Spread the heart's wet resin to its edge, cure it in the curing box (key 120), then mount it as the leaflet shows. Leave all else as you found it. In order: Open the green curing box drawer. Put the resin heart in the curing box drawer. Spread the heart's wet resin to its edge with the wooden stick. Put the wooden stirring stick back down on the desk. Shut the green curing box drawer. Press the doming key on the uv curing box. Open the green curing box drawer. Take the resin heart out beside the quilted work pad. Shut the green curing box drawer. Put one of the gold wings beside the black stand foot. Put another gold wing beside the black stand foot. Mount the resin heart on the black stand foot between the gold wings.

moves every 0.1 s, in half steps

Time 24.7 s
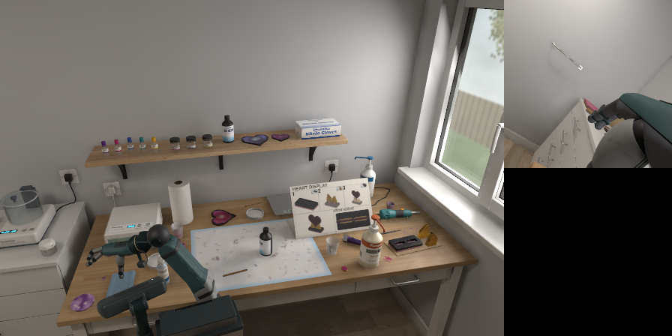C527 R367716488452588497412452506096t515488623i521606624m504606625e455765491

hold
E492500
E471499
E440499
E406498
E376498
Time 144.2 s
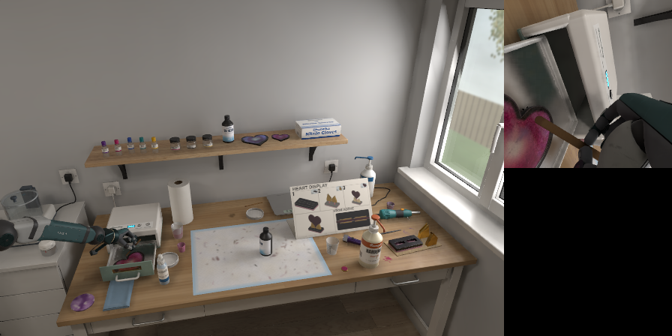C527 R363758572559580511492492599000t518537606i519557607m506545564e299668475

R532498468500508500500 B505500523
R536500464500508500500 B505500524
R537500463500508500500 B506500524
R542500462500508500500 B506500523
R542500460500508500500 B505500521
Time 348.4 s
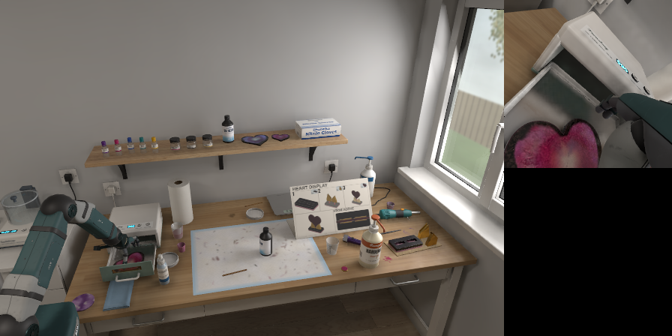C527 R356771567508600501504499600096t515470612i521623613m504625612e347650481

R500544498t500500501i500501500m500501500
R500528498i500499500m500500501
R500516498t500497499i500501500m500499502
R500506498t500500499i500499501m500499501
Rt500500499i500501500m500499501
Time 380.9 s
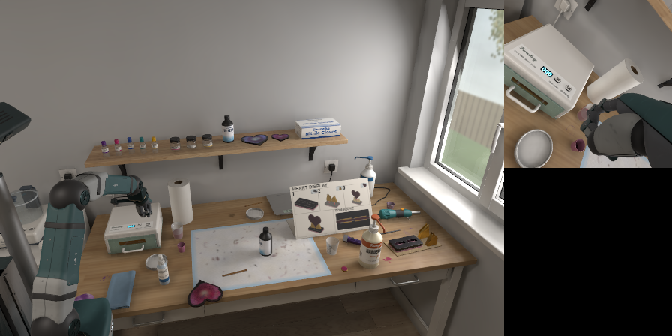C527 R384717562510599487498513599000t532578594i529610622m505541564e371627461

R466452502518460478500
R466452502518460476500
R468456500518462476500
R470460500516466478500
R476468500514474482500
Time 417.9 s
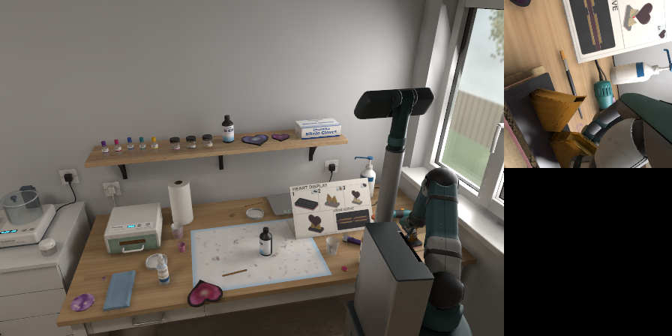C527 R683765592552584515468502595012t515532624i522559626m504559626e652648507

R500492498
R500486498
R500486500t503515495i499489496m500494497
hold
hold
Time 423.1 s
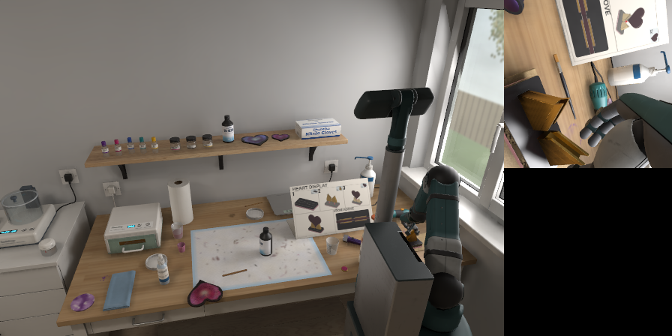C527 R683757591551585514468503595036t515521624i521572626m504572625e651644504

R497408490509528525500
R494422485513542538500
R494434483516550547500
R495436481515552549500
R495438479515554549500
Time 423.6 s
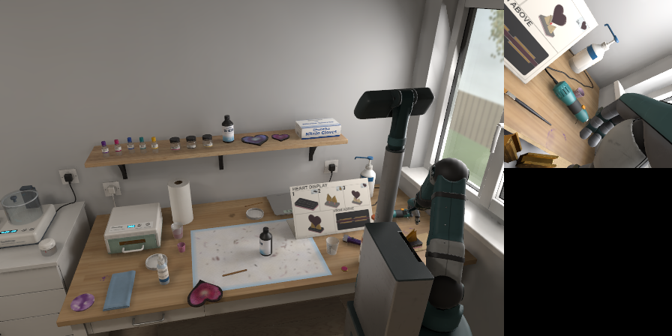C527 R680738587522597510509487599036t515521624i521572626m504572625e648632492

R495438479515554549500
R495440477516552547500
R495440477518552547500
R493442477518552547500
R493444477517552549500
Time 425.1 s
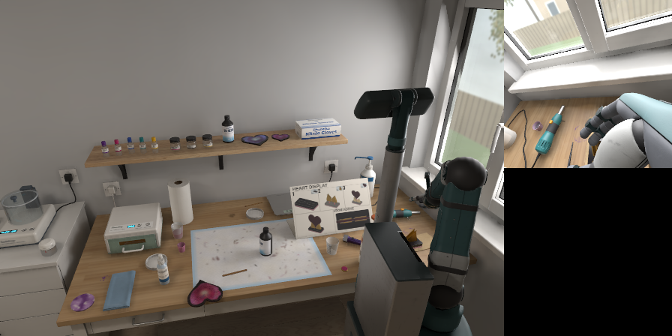C527 R669706569465550579589544512038t515520624i521573626m504574625e637615458

R480484471523546554500
R478482471523544554500t500499500
R478482473521542553500
R478482473521542555500t500499500i500501500m500501500
R476482472520542557500
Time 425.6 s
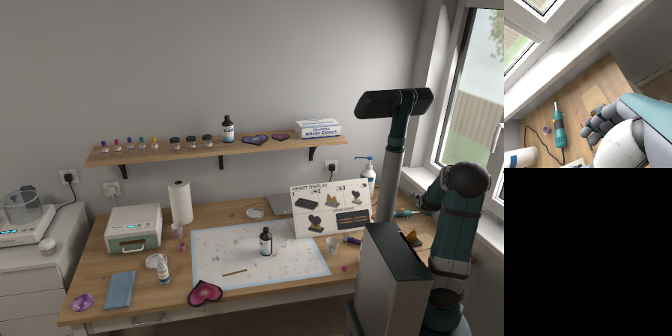C527 R664700563484519597559580494040t515519624i521575626m504575625e633614448

R476480472520540557500t500499500
R476480472521538555500
R477482477517536553500
R482486481514528542500
R486490488510520530500
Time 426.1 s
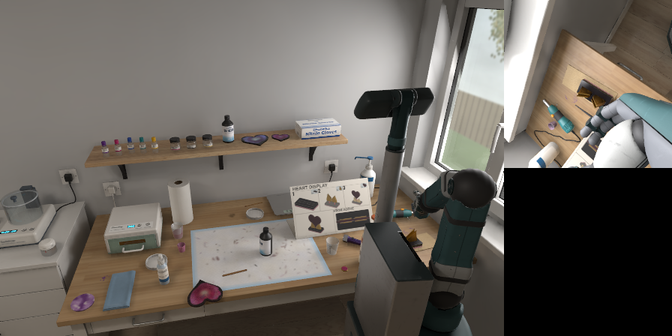C527 R660695556510502599518598497041t515519624i521575626m504575625e630613438

R491494495504510517500
hold
R498500500500500500500
R500500500
hold
hold
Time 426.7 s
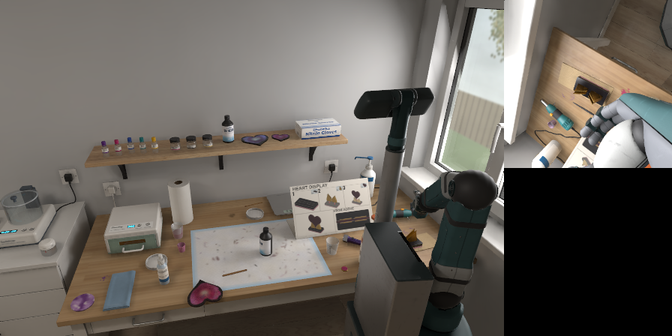C527 R659695556513501599513599497041t515519624i521575626m504575625e630614436

B496500504
B488500512
B478500523
B469499532
R496500499 B461499541
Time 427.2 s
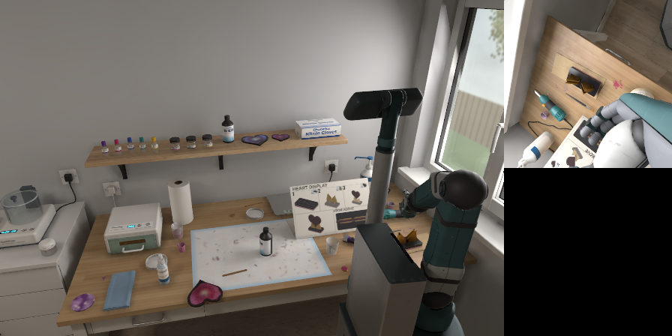C527 R645695558507501600513599498041t515519624i521575626m504575625e622614436

B453498548
R496500499500500500500 B446497555
B440497562
R498498499 B435496565
B431496570
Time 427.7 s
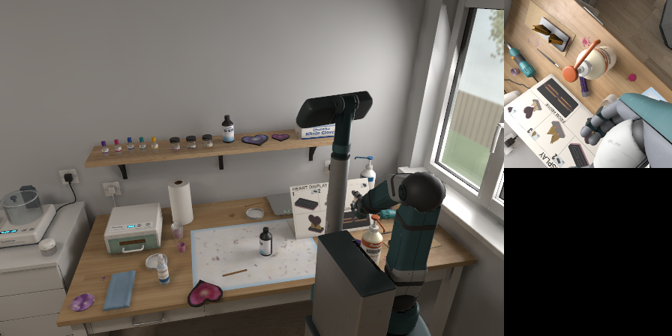C527 R593695558487501599513599500041t515519624i521575626m504575625e595614434

B428495573
B426495575
B425494576
B426495575
B428495573
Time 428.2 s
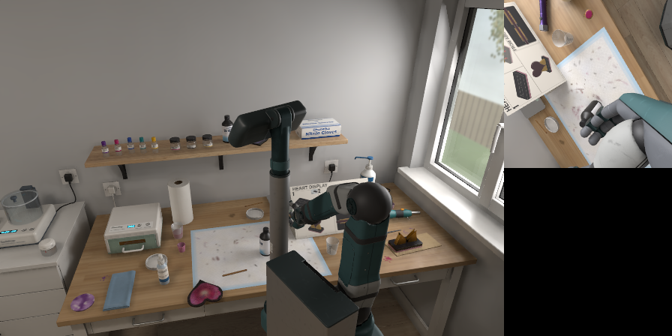C527 R525695541461501592512599504041t515519624i521575626m504575625e560614422

B431495569
B435495566
B440496559
B446497553
B453497546
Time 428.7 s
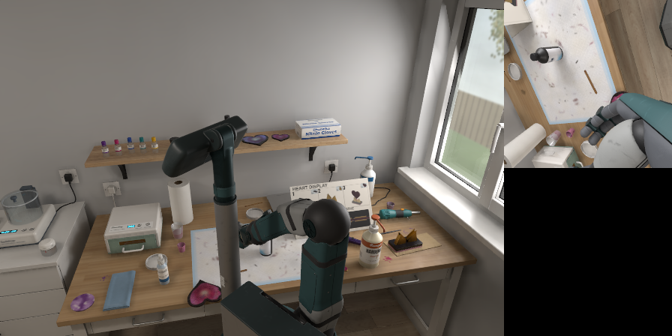C527 R473695512441501581511599507041t515519624i521575626m504575625e534614405

B461498540
B469498530
B478499521
R503500501 B487499512
R504500502
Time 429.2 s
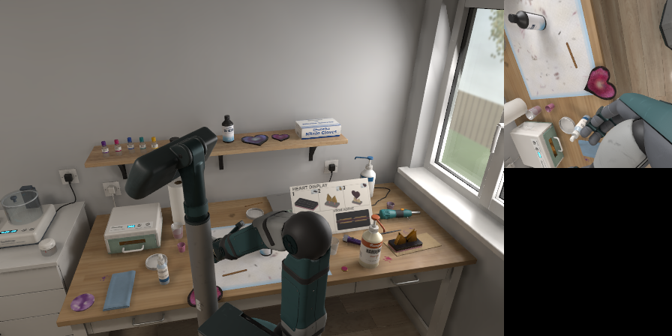C527 R452694496433501574511599508041t515519624i521575626m504575625e524614395

hold
hold
hold
R500520500 B500500500
R499544503
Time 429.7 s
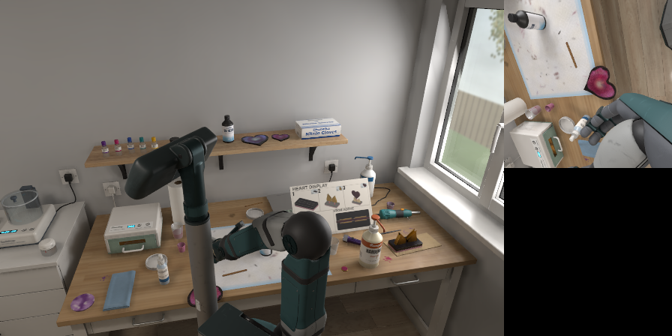C527 R452696496433501574511599508041t515519624i521575626m504575625e523613396

R498574504
R496594505
R498608504
R497612507
R499614506
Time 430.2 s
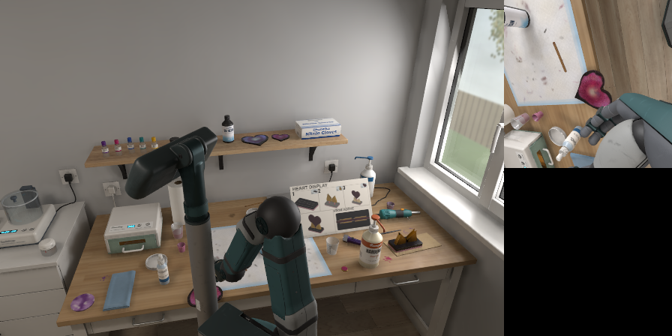C527 R451719498433501574511599508041t515519624i521575626m504575625e508616416

R498614504
R498614504
R496612505
R497612507
R499612506
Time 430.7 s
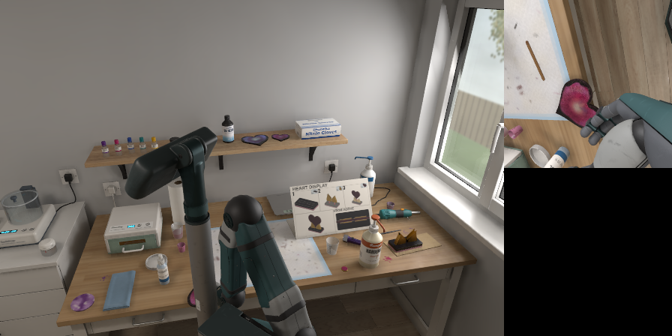C527 R450751499433501574511599508041t515519624i521575626m504575625e485638448

R499608503
R499604503
R498594501
R500582500
R502564499
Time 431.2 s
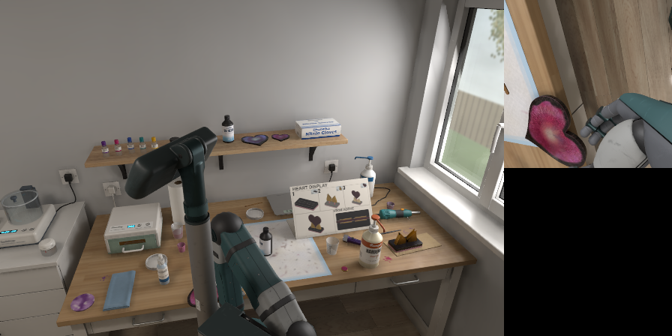C527 R450774500433501574511599508041t515519624i521575626m504575625e476657459

R502550499
R500528500
R500510500
hold
hold
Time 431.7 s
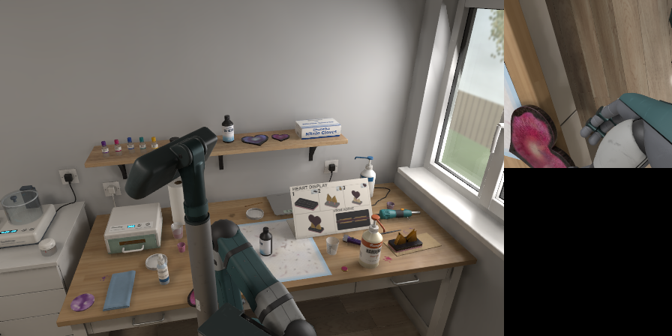C527 R450781500433501574511599508041t515519624i521575626m504575625e474664462

R489502512i500499500
R477502524t500505499i500496499m500498499
R473502529t500505500i500495500m500495500
R477500524i500495500
R480500520i500496500m500496500
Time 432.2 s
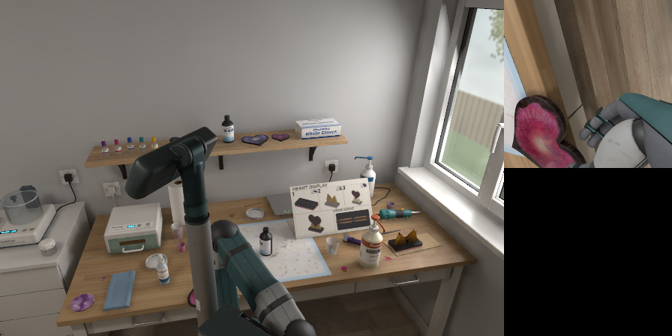C527 R445781505433501574510599508032t515523624i521570625m504571625e474664462

R481500519t500503500m500496500
R489500512500500500500t500504499i500497499m500498499
Rt501511498i499492498m500496499
Rt500501500i500499500m500499500
Rt500506499i500497500m500498500
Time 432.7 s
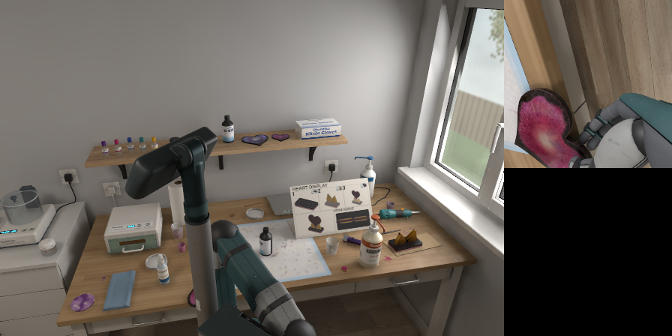C527 R443781507433501574510599508021t516530623i521564624m504567625e474664462

Rt499499501i500502501m500500501
Ri500498501m500497501
Rt500500502i500498501m500496501
Rt500503501i500496500m500495500
Rt500504500i500494500m500494500
Rt500506500i500495500m500494500
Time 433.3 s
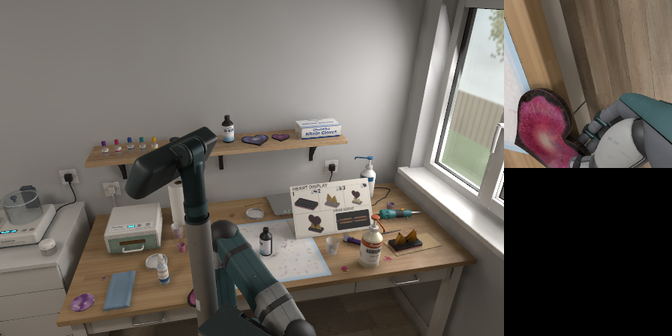C527 R443781507433501574510599508013t515532625i521560625m504561626e474664462

Rt500505500i500495500m500494500
Rt500505500i500494500m500494500
Rt500500499i500494500m500494500
Rt500509497i500494498m500498498
Rt502521492i499489494m500495496
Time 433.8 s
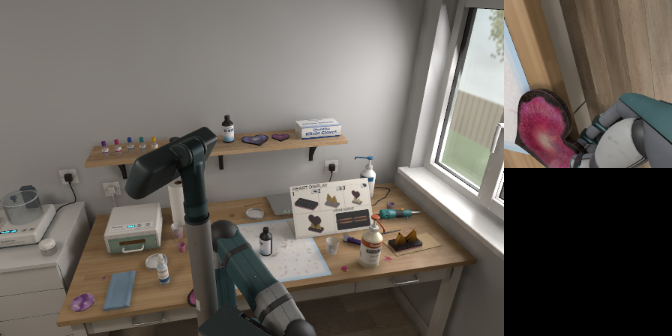C527 R443781507433501574510599508005t515534625i521554626m504553626e474664462

Rt503532486i498484491m500493495
Ri498482491
Rm501491496
Ri503482492
hold
hold
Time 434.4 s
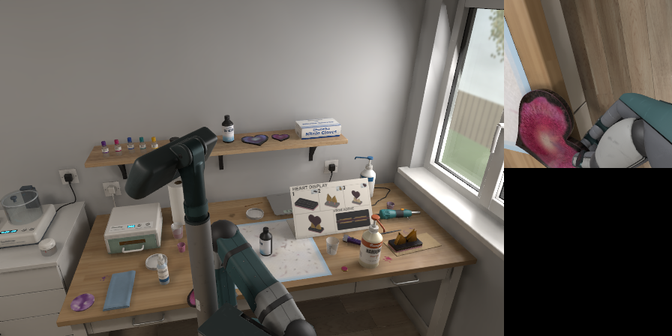C527 R443781507433501574510599508002t514537624i517555625m504554625e474664462

R502486499
R503468498502500499500
R507440493504496495500
R511422488507490488500i503481491m500492496
R511416488515480476500
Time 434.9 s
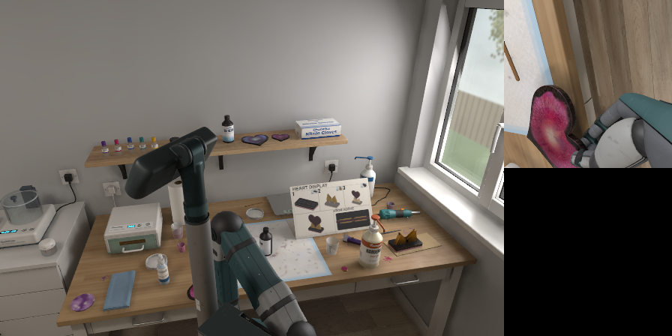C527 R444769505429503571516598512002t517537624i519556625m504552625e477653458

R509424492520472465500
R504436495523468462500
R502446496523466462500t500529486i499481491m501494496
R501450497523464459500
R501450497522464460500
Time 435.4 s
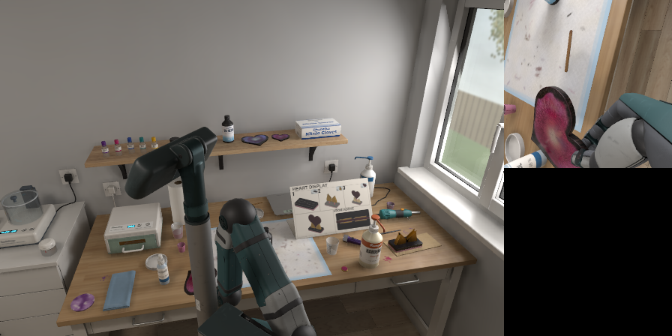C527 R445754503415519549541583538001t516538624i516556625m504552624e486637448

R501448497522464460500t500528487i503478490
R500448496520464461500
R500448496520462461500
R500448496521462463500t500528487i498482491
R498448497521462463500
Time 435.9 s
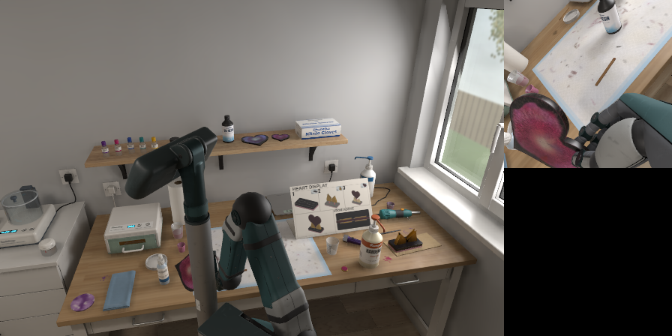C527 R445742501413543526548557566002t515537624i525553625m504556625e496626437

R497448495518460462500i496484493m501490496
R495448496518460462500t503528487i494487494
R495450496519460464500
R494452494519458464500t505528487i497484492m500488494
R493454493518458465500
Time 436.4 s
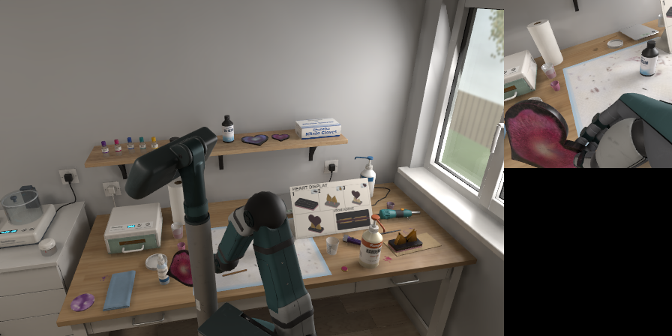C527 R444730499426568506534530589002t513538624i522554625m504556625e504619425

R491456494519458466500
R491458494520458468500
R490462492520456468500
R487462491520456468500
R487464491520456468500t506528487
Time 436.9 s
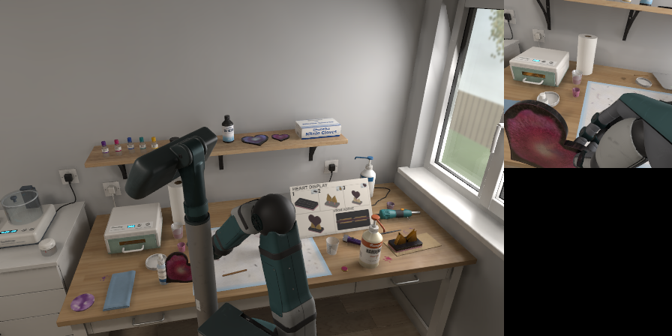C527 R443721497449586495503507600002t513538624i523554625m504556625e508616417

R487464491521456470500
R487466491521456470500
R487466491521456470500
R486468490521456470500t507528487
R488468489522454471500
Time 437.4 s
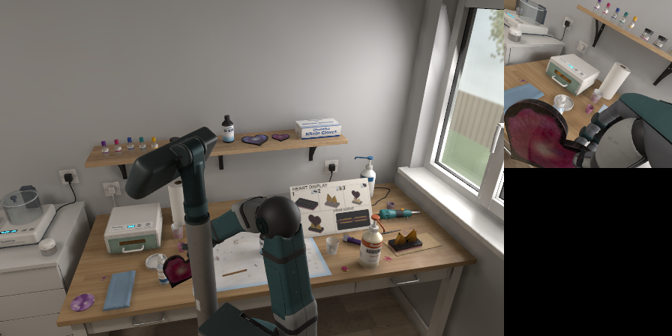C527 R441713496477597498464493593002t514538624i523554625m504556625e511615413

R488468489520456473500
R488468489520456473500
R488468489520454473500
R490470488522454471500
R490470488520454473500t508528487i496483492
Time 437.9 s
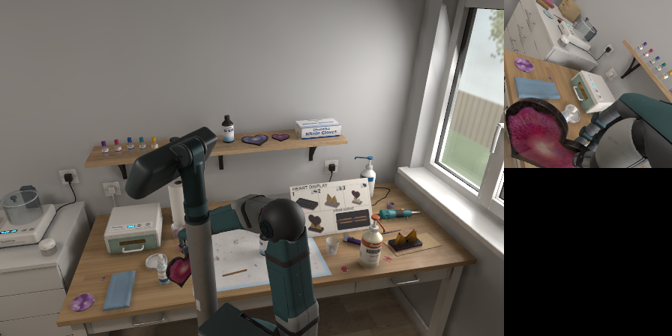C527 R440705494500599513429491569002t514538624i523554625m504556625e512614409

R490470488520454473500
R490470488521456474500
R491474487520458475500
R493480490516466480500
R496484493511478488500
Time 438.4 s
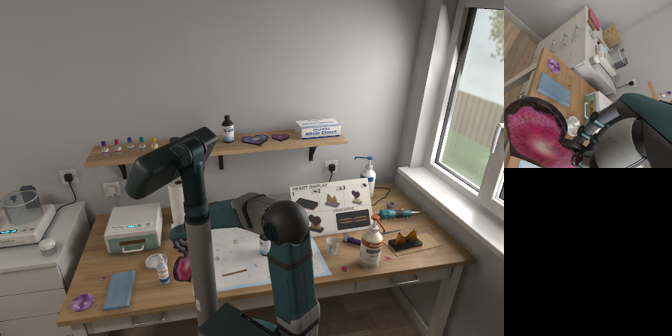C527 R439699492513594533408499540002t515537624i526553625m504556625e514614407

R497492495506488494500i494482491
R498496497
hold
hold
Rt506529486i502481491m500493497
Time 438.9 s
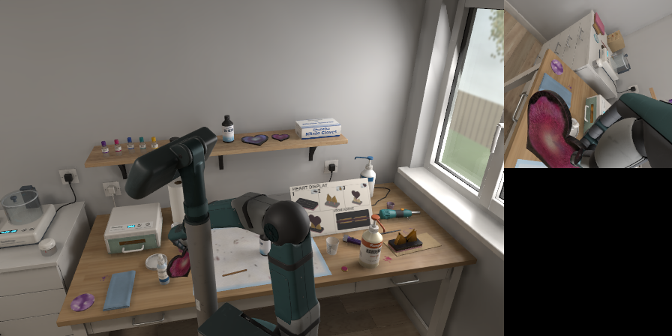C527 R438698492514593534407500537001t517537624i517555625m504552624e514614406

B503500498
B509500494
Rt503528487m501495498 B516500490
B523500485
B529500481
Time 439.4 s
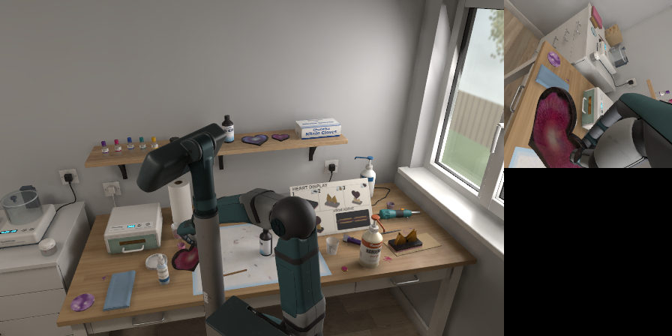C527 R446698500515593534408500540000t519538624i516556625m504551624e518614411

Rt501527487i503479490 B536499477
R503500500 B542499473
Rt500527487 B548499470
Rt499527487i497480490m500492495 B553499467
R500498500 B558498463
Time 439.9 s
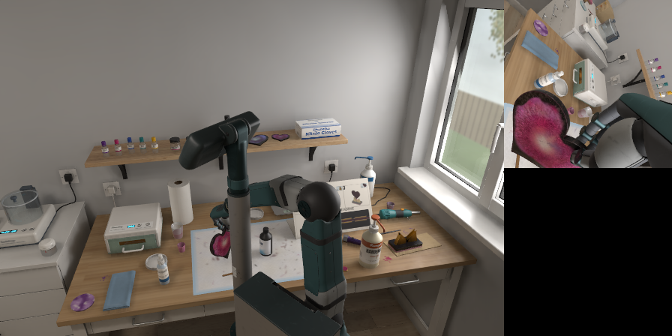C527 R474698523518593532413500549002t517538624i522555625m504554625e535614426

B562498460
B566497458
B569497456
B572497454
B574497454
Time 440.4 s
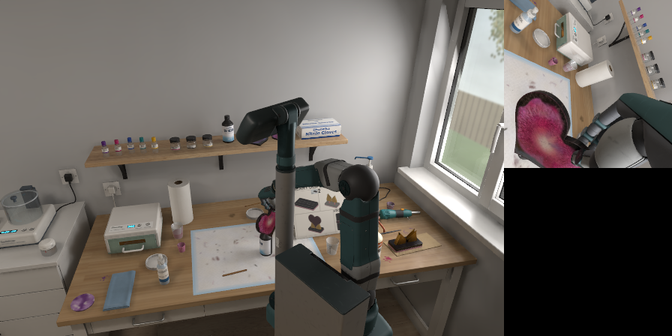C527 R520698553523593529422500562002t517538624i521555625m503554625e564614447

B576496451
B578496451
B578496452
B578496452
B577496452
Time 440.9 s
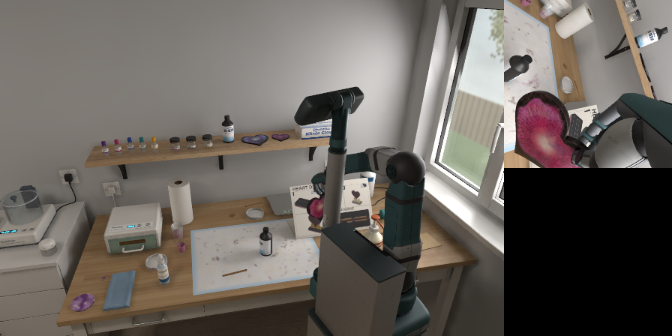C527 R577698578528593524434500575002t517538624i521555625m503554625e601614466

B575497453
Rt500527488 B573497455
B571497455
B568497457
B564497459
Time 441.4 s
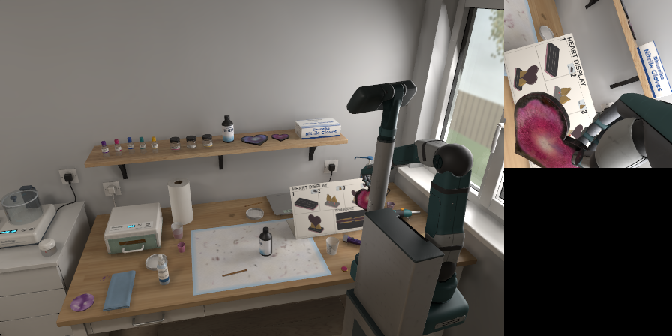C527 R632698592531593519447500585002t516538624i521555625m503554625e638614477

B559497462
R499498497500500500500 B554498466
B550498471
B545498473
B538499476
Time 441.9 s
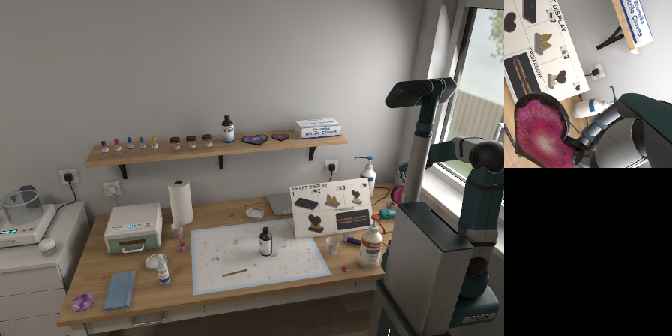C527 R673698595533593516458500591002t516538624i521555625m503554625e667614481

B532499481
B525499485
R498500500 B519499488
B512499493
hold
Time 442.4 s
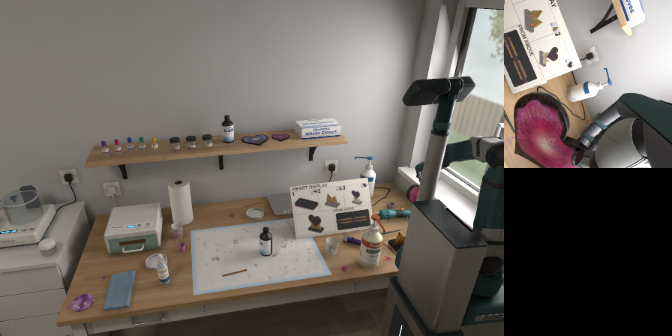C527 R688698596534593514461500592002t516538624i521555625m503554625e679614482

R498498500
hold
hold
Rt499527488m502490495
hold
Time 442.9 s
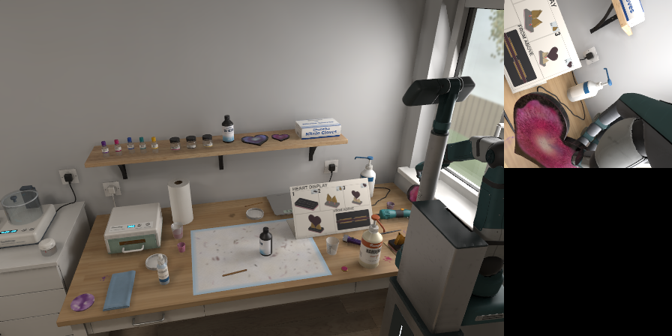C527 R688698596534593514461500592002t516538624i521555625m504555625e679614482

hold
hold
R496516497500502502500 B500500500
R489536494501502504500
R484560491501504506500
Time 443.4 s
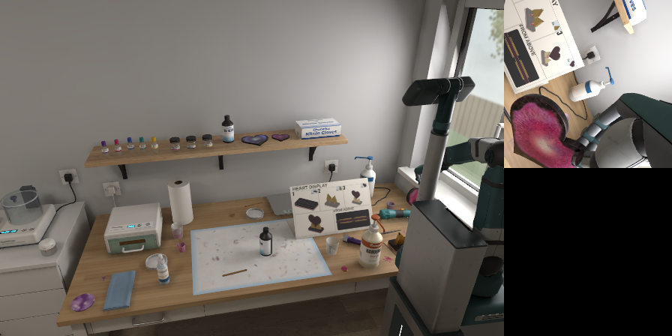C527 R687703595533593514463499593002t515537624i521554625m505555625e679614482

R480572488503504507500
R478580485502504509500
R478578485502504509500
R482566488500504508500
R485546493501504506500
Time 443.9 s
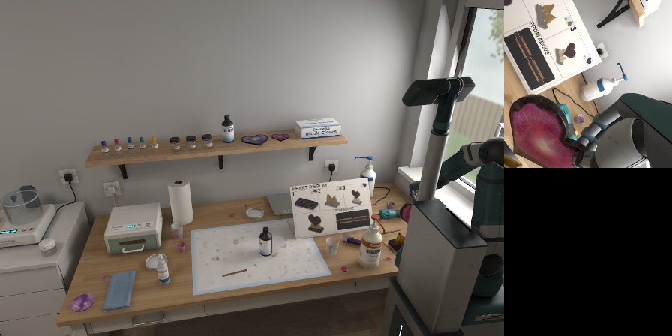C527 R682722592527595514467496594002t515537624i521554625m505555625e679615490

R491522496
R496508497
Rt501528487i499482492m500490495
hold
R500500500
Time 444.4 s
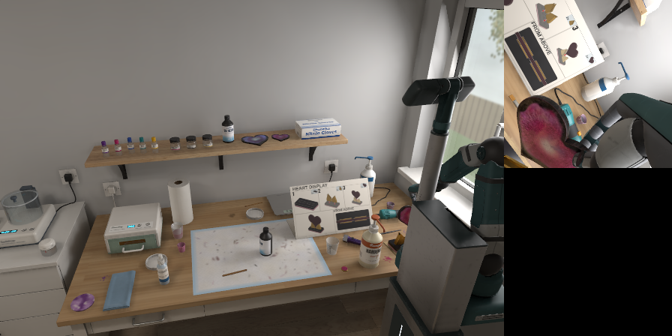C527 R681724592526595514467495594002t514537624i516555625m505554625e679616492

R502512498500502502500
R504528499499504504500
R506546499499506504500
R509554498499506504500
R507548497
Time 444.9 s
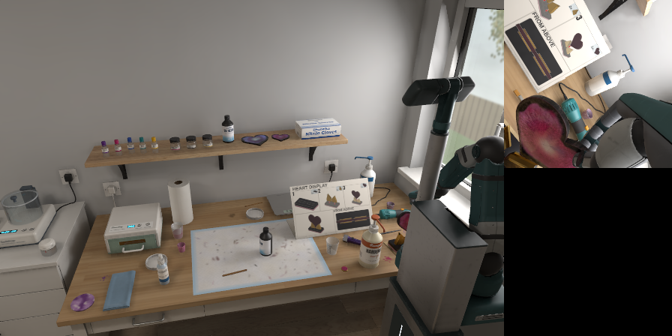C527 R683734591524596512471495596002t514537624i516555625m505554625e680617498

R502534498500502502500
R498516500i503481491
hold
R500500500
hold
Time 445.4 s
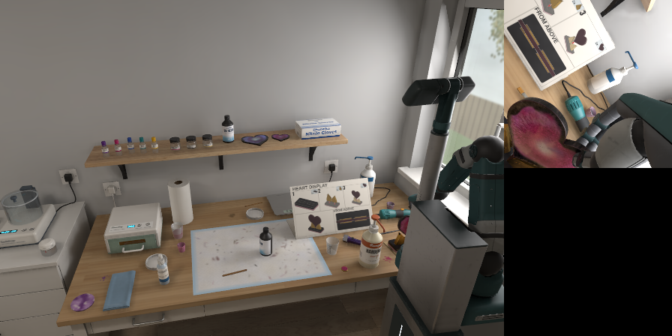C527 R683737591524596512472495596002t514537624i521554625m505555625e680619502

Ri499483492
R498498500
R494500499500498500500
hold
R494502499
